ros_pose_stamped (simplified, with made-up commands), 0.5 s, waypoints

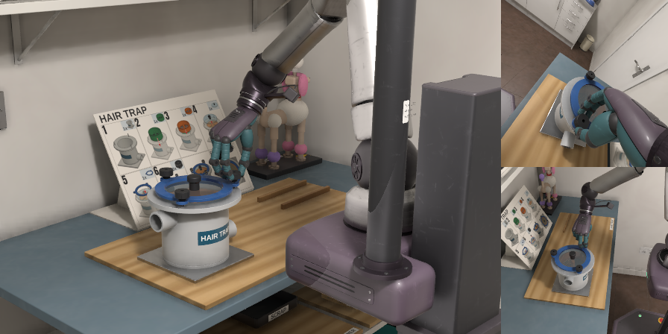R 456 6 199, -1 0 -100, 4 100 0, 21, tips 14 28 124, 24 63 125, 5 65 125, -11 43 56, -22 41 51. Base. Camera -712 1014 685, 71 -64 -29, -67 -74 0
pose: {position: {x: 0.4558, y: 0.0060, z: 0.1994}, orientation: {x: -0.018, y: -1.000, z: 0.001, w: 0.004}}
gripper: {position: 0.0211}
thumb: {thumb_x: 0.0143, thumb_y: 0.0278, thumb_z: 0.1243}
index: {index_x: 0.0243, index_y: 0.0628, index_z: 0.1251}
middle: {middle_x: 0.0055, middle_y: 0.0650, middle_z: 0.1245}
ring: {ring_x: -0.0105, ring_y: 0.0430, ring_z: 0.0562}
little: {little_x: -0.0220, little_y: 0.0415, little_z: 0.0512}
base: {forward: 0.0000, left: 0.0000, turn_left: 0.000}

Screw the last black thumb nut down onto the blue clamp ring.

pose: {position: {x: 0.4559, y: 0.0055, z: 0.1989}, orientation: {x: -0.555, y: -0.832, z: 0.003, w: 0.002}}
gripper: {position: 0.0062}
thumb: {thumb_x: 0.0175, thumb_y: 0.0428, thumb_z: 0.1203}
index: {index_x: 0.0229, index_y: 0.0562, index_z: 0.1233}
middle: {middle_x: 0.0053, middle_y: 0.0591, middle_z: 0.1226}
ring: {ring_x: -0.0108, ring_y: 0.0433, ring_z: 0.0560}
little: {little_x: -0.0213, little_y: 0.0407, little_z: 0.0518}
